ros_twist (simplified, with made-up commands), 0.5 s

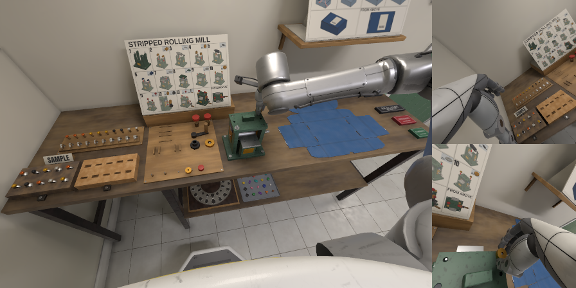R 605 -256 174, -1 1 -100, 85 -53 -1, 17, tips 16 33 134, 25 68 135, 6 65 134, -11 46 60. L 436 518 444, 0 0 -100, -100 0 0, 104, tips 9 10 133, 25 -112 135, 6 -113 135, -11 -113 131. Base. Head -9 51. Camera 129 -10 598, 61 -10 -78, -16 -99 0

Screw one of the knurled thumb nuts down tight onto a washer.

right_twist: {linear: {x: -0.002, y: -0.002, z: 0.000}, angular: {x: 0.02, y: 0.01, z: 1.94}}
right_gripper: {position: 0.022}
right_thumb: {thumb_x: -0.001, thumb_y: -0.021, thumb_z: 0.005}
right_index: {index_x: 0.002, index_y: 0.016, index_z: 0.003}
right_middle: {middle_x: 0.000, middle_y: 0.013, middle_z: 0.003}
right_ring: {ring_x: 0.000, ring_y: 0.000, ring_z: 0.000}
left_twist: {linear: {x: -0.001, y: -0.003, z: 0.002}, angular: {x: 0.00, y: 0.00, z: 0.00}}
left_gripper: {position: 0.104}
left_thumb: {thumb_x: 0.000, thumb_y: 0.000, thumb_z: 0.000}
left_index: {index_x: 0.000, index_y: 0.000, index_z: 0.000}
left_middle: {middle_x: 0.000, middle_y: 0.000, middle_z: 0.000}
left_ring: {ring_x: 0.000, ring_y: 0.000, ring_z: 0.000}
cmd_vel: {linear: {x: 0.000, y: 0.000}, angular: {z: 0.000}}
head: {pan: 0.00, tilt: 0.00}
